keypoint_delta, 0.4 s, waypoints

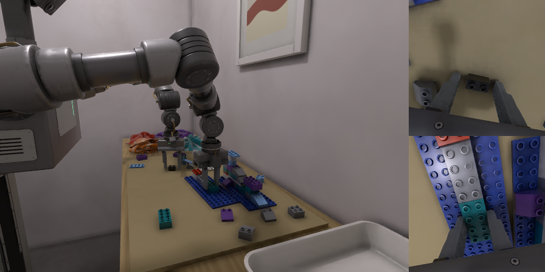R 21 322 723, 0 100 0, 91 0 41, 30. L -143 327 931, 0 100 0, -100 0 2, 50. Base. Camera 361, 0 20 98, 100 1 0

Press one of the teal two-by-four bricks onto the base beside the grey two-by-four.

R499500500484501492519500508 L500502500540500499460500501 B500500500
